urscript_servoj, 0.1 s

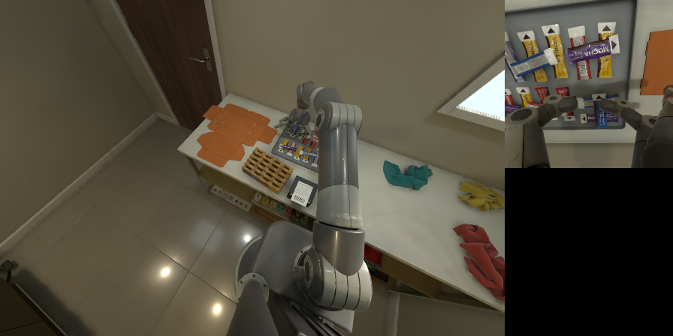R joints -17 67 6 54 -29 72 -75, 745 230 870, -1 -5 -100, 19 98 -5, 35, tips 0 -30 158, 30 124 157, 0 28 160, -30 124 157. Torso joints 806. Base. Camera 0 184 1659, 45 21 -87, 41 -91 0
servoj([-0.2954, 1.1607, 0.0972, 0.9425, -0.5008, 1.2612, -1.3166])
rq_move(197)
set_thumb([0.000, -0.030, 0.158])
set_index([0.030, 0.124, 0.157])
set_middle([0.000, 0.028, 0.160])
set_ring([-0.030, 0.124, 0.157])
set_torso([0.806])
set_base([0.000, 0.000, 0.0000])

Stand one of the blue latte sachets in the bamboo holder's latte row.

servoj([-0.2675, 1.2587, 0.1529, 0.7834, -0.5093, 1.2981, -1.5089])
set_thumb([0.000, -0.031, 0.158])
set_index([0.030, 0.125, 0.157])
set_middle([0.000, 0.027, 0.160])
set_ring([-0.030, 0.125, 0.157])
set_base([0.000, 0.000, 0.0002])
